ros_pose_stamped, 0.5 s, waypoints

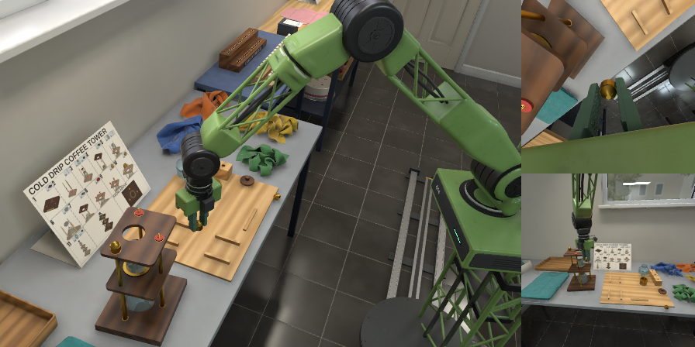R 915 202 294, 0 0 -100, -71 -71 0, 24. Base. Camera 816 1062 1189, -4 -78 -63, -99 -3 10
pose: {position: {x: 0.9147, y: 0.2022, z: 0.2936}, orientation: {x: 0.924, y: -0.383, z: 0.001, w: 0.002}}
gripper: {position: 0.0236}
base: {forward: 0.0000, left: 0.0000, turn_left: 0.000}

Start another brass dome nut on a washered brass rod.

pose: {position: {x: 0.9881, y: 0.2594, z: 0.3586}, orientation: {x: 0.999, y: -0.044, z: 0.002, w: 0.000}}
gripper: {position: 0.0021}
base: {forward: -0.0001, left: -0.0005, turn_left: 0.000}
